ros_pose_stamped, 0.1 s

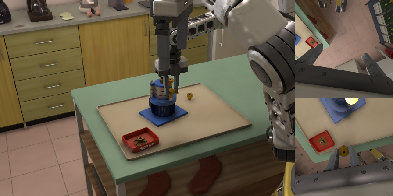R 466 -183 203, 0 0 -100, -76 -65 0, 26. L 321 245 530, 0 0 -100, 0 100 0, 110. Base. Camera 110 899 804, 34 -81 -49, -93 -37 -3
right_pose: {position: {x: 0.4662, y: -0.1828, z: 0.2032}, orientation: {x: -0.909, y: 0.417, z: 0.000, w: 0.003}}
right_gripper: {position: 0.0255}
left_pose: {position: {x: 0.3205, y: 0.2446, z: 0.5297}, orientation: {x: 0.000, y: -1.000, z: 0.000, w: 0.000}}
left_gripper: {position: 0.1100}
base: {forward: 0.0000, left: 0.0000, turn_left: 0.000}

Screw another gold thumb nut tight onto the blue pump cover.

right_pose: {position: {x: 0.4944, y: -0.2099, z: 0.2312}, orientation: {x: -0.942, y: 0.337, z: 0.000, w: 0.003}}
right_gripper: {position: 0.0158}
left_pose: {position: {x: 0.3207, y: 0.2445, z: 0.5297}, orientation: {x: 0.000, y: -1.000, z: 0.000, w: 0.000}}
base: {forward: 0.0001, left: -0.0001, turn_left: 0.000}
